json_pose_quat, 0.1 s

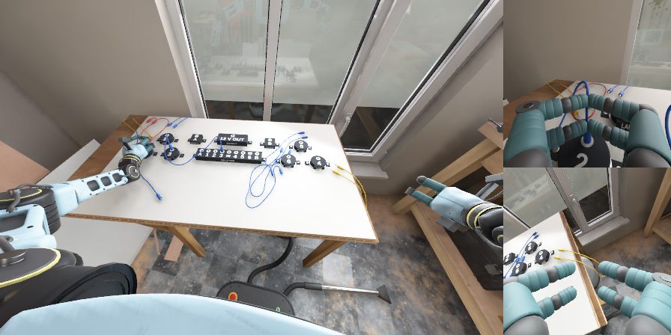R 458 -398 189, 78 0 -62, -24 -92 -31, 25, tips 19 -21 109, 19 21 109, -19 21 109, -19 -21 109. L 596 629 88, 92 39 -4, 39 -92 0, 0, tips 19 6 109, 19 -5 108, -19 -6 108, -19 7 108. Base. Head 12 50. Camera 123 12 590, 62 13 -77, 21 -98 0
{"right": {"position": [0.458, -0.398, 0.189], "rotation": [0.087, -0.883, 0.178, -0.426], "gripper": 0.025, "thumb": [0.019, -0.021, 0.109], "index": [0.019, 0.021, 0.109], "middle": [-0.019, 0.021, 0.109], "ring": [-0.019, -0.021, 0.109]}, "left": {"position": [0.596, 0.629, 0.088], "rotation": [0.139, -0.707, -0.144, -0.678], "gripper": 0.000, "thumb": [0.019, 0.006, 0.109], "index": [0.019, -0.005, 0.108], "middle": [-0.019, -0.006, 0.108], "ring": [-0.019, 0.007, 0.108]}, "base": [0.000, 0.000, 0.000], "head": [0.208, 0.881]}

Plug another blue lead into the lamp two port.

{"right": {"position": [0.459, -0.396, 0.189], "rotation": [0.086, -0.883, 0.178, -0.425], "index": [0.019, 0.020, 0.109]}, "left": {"position": [0.595, 0.628, 0.077], "rotation": [0.136, -0.713, -0.143, -0.673], "thumb": [0.019, -0.007, 0.097], "index": [0.019, 0.013, 0.090], "middle": [-0.019, 0.009, 0.092], "ring": [-0.019, -0.009, 0.092]}}
